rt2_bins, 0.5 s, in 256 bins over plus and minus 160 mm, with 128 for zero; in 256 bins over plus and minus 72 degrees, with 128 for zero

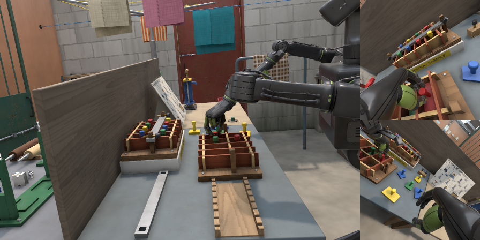R 313 -435 203, 0 0 -100, 99 14 0, 30, tips 15 24 124, 24 70 126, 6 70 126, -10 40 66, -22 39 60. L 493 -109 86, 4 -2 -100, -92 -39 -3, 15, tips 15 -31 125, 25 -62 126, 6 -61 125, -10 -43 55, -22 -42 51. Base. Camera 304 1047 436, 27 -93 -24, -96 -26 -9

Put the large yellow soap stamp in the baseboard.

0 169 187 86 128 127 189 166 128 128 128 128 128 128 128 128 128 128 128 128 128 128 128 129 128 143 128 128 128 160 128 136 128 128 120 128 128 119 128 128 130 133 128 130 132 128 128 128
